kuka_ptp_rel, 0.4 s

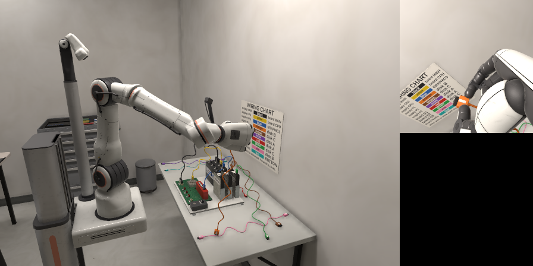R joints 48 0 111 55 86 -48, 574 -149 521, 38 88 -27, 91 -41 -8, 6, tips 25 46 154, 25 85 157, 9 64 89, -14 61 80, -31 60 72. Torso joints 535. Base. Camera 89 -1040 814, 33 90 -29, 94 -35 -1

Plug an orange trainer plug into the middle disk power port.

PTP_REL {A1 -0.40, A2 -0.20, A3 -0.07, A4 1.09, A5 -1.74, A6 1.41}
GRIP(0.0)
